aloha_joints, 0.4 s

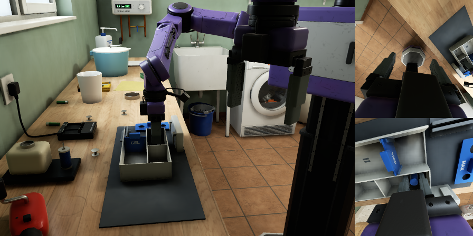R joints 113 64 47 108 -65 -78 97, 471 -327 899, 1 0 -100, -58 -81 0, 29. L joints 142 -6 20 69 17 -87 48, 575 82 1130, 0 0 -100, 0 -100 0, 94. Torso joints 786. Camera 967 309 1279, -63 -68 -37, -74 68 0
[2.470, -0.112, 0.357, 1.203, 0.299, -1.514, 0.833, 1.00, 1.977, 1.118, 0.821, 1.877, -1.131, -1.363, 1.689, 0.31, 0.786]

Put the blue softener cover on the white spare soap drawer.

[2.471, -0.112, 0.357, 1.205, 0.299, -1.513, 0.832, 1.00, 2.016, 1.133, 0.822, 1.894, -1.101, -1.405, 1.701, 0.37, 0.786]
